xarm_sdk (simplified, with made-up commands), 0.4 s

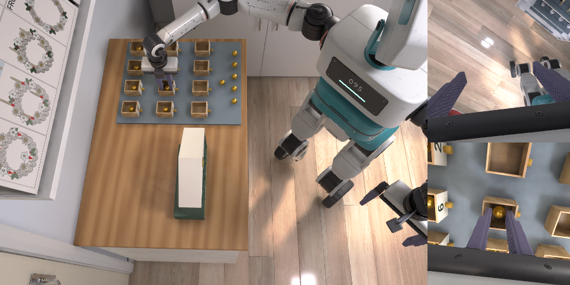R 484 -559 897, 0 0 -100, -74 68 0, 27. L 377 315 1184, 0 0 -100, 0 -100 0, 128. Base. Camera 801 175 2126, -23 -31 -92, -76 65 -3
right.set_servo_cartesian([483.5, -559.0, 896.6, 180.0, 0.0, -132.5])
right.set_gripper_position(181)
left.set_servo_cartesian([376.6, 314.6, 1183.6, -180.0, 0.0, 0.1])
left.set_gripper_position(850)
base.move(0.0, 0.0, 0.0)

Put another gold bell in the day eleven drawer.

right.set_servo_cartesian([451.0, -537.5, 937.4, 180.1, 0.0, -132.1])
right.set_gripper_position(267)
left.set_servo_cartesian([376.5, 314.7, 1183.6, -180.0, 0.0, 0.1])
